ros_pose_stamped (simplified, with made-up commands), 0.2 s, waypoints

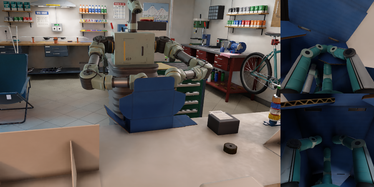R 473 -46 865, 1 0 -100, -88 47 -1, 28, tips 0 -23 144, 19 11 144, -19 11 144. L 482 97 892, -1 -10 -100, 59 80 -8, 0, tips 0 6 145, 5 -2 146, -9 -4 147. Base. Camera 1543 -328 1393, -92 24 -30, 24 97 2
right_pose: {position: {x: 0.4732, y: -0.0460, z: 0.8651}, orientation: {x: -0.516, y: 0.857, z: -0.005, w: 0.004}}
right_gripper: {position: 0.0285}
right_thumb: {thumb_x: 0.0000, thumb_y: -0.0230, thumb_z: 0.1443}
right_index: {index_x: 0.0192, index_y: 0.0107, index_z: 0.1440}
right_middle: {middle_x: -0.0189, middle_y: 0.0106, middle_z: 0.1440}
left_pose: {position: {x: 0.4820, y: 0.0968, z: 0.8921}, orientation: {x: 0.311, y: 0.949, z: -0.047, w: 0.009}}
left_gripper: {position: 0.0000}
left_thumb: {thumb_x: 0.0000, thumb_y: 0.0063, thumb_z: 0.1453}
left_index: {index_x: 0.0051, index_y: -0.0025, index_z: 0.1459}
left_middle: {middle_x: -0.0093, middle_y: -0.0041, middle_z: 0.1469}
base: {forward: 0.0000, left: 0.0000, turn_left: 0.000}

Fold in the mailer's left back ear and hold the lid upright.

right_pose: {position: {x: 0.4707, y: -0.0467, z: 0.8581}, orientation: {x: -0.515, y: 0.857, z: -0.003, w: -0.001}}
right_gripper: {position: 0.0379}
right_thumb: {thumb_x: 0.0000, thumb_y: -0.0255, thumb_z: 0.1458}
right_index: {index_x: 0.0220, index_y: 0.0127, index_z: 0.1454}
right_middle: {middle_x: -0.0224, middle_y: 0.0128, middle_z: 0.1465}
left_pose: {position: {x: 0.4828, y: 0.0907, z: 0.8843}, orientation: {x: 0.260, y: 0.964, z: -0.058, w: -0.018}}
left_gripper: {position: 0.0121}
left_thumb: {thumb_x: 0.0000, thumb_y: -0.0086, thumb_z: 0.1363}
left_index: {index_x: -0.0151, index_y: 0.0088, index_z: 0.1304}
left_middle: {middle_x: 0.0139, middle_y: 0.0081, middle_z: 0.1305}
base: {forward: 0.0004, left: 0.0000, turn_left: 0.000}
